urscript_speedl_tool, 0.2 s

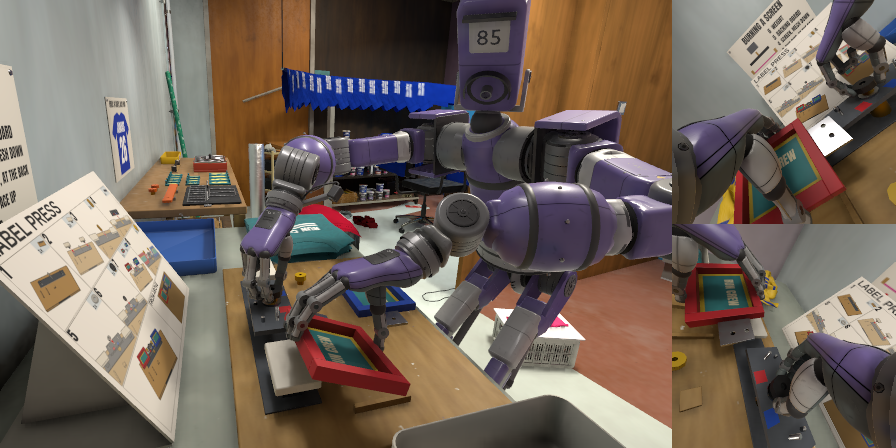R -100 298 594, 0 100 0, -46 0 -89, 26, tips 11 23 124, 24 64 125, 6 65 125, -10 40 63. L 9 285 442, -33 92 -21, 89 38 25, 96, tips 16 20 119, 21 -110 122, 4 -109 125, -12 -109 120. Base. Camera 390, 1 29 96, 100 -3 0

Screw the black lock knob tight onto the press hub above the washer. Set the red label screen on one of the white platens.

speedl(in_tool([0.000, 0.002, -0.003, -0.01, -0.04, 0.62]), a=5) # right
rq_move(225) # right
set_thumb([0.007, 0.016, -0.007]) # right
set_index([-0.001, -0.009, -0.004]) # right
set_middle([0.001, -0.008, -0.004]) # right
set_ring([0.000, 0.000, -0.006]) # right
speedl(in_tool([0.000, 0.000, 0.000, 0.00, 0.00, 0.00]), a=5) # left
rq_move(0) # left
set_thumb([0.000, 0.000, 0.000]) # left
set_index([0.000, 0.000, 0.000]) # left
set_middle([0.000, 0.000, 0.000]) # left
set_ring([0.000, 0.000, 0.000]) # left
set_base([0.000, 0.000, 0.00])
